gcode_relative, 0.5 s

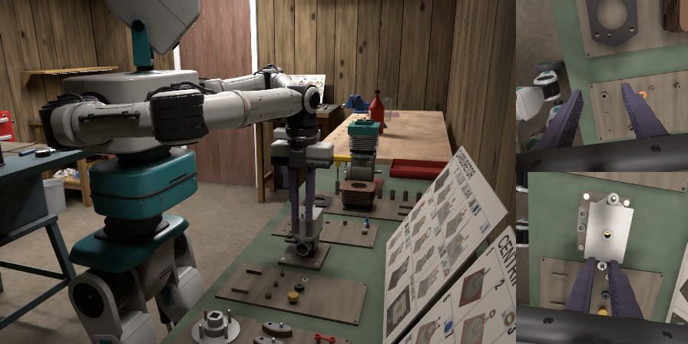R 474 -19 122, 0 0 -100, 100 3 0, 20. L 372 264 96, 0 0 -100, 100 3 0, 58. Base. Camera 732 -863 480, -38 88 -28, 92 39 -3

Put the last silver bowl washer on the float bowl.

T1 G91 G1 X6.8 Y-15.4 Z37.6 A9.7 B0.2 C0.0 S20.3
